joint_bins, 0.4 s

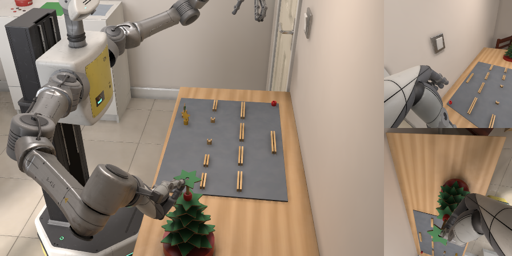R joints 75 96 -89 44 -20 97 -99, 573 -614 241, 44 90 -8, -4 -7 -100, 0, tips 18 45 134, 18 58 135, 7 49 67, -12 46 60. L joints 77 66 -18 81 106 -100 19, 639 330 350, -22 -37 -91, -86 52 0, 104, tips 9 10 133, 25 -112 135, 6 -113 135, -11 -113 131. Torso joints 531. Base. Camera 749 -1334 893, -16 82 -55, 98 19 -1

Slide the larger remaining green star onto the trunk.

124 128 128 130 130 125 126 0 128 128 128 128 128 128 128 128 128 128 128 128 128 128 128 128 128 128 128 255 128 128 128 128 128 128 128 128 128 128 128 128 128 128 128 128
